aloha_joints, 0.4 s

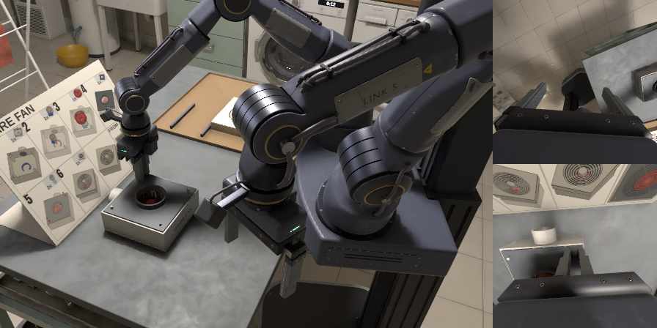R joints -21 66 -9 71 -15 50 44, 565 -33 76, 0 0 -100, -29 -96 0, 16. L joints 13 -14 -18 113 -23 70 19, 250 424 321, 0 0 -100, 70 -71 0, 110. Torso joints 583. Base. Camera 249 834 805, 4 -79 -61, -100 -8 4
[0.224, -0.242, -0.321, 1.974, -0.395, 1.229, 0.334, 1.00, -0.369, 1.158, -0.151, 1.231, -0.260, 0.878, 0.771, 0.14, 0.583, 0.000, 0.000, 0.000]

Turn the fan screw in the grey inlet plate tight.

[0.224, -0.243, -0.320, 1.973, -0.395, 1.230, 0.334, 1.00, -0.244, 1.150, 0.068, 1.237, -0.510, 0.918, 0.005, 0.14, 0.582, 0.000, 0.000, 0.000]
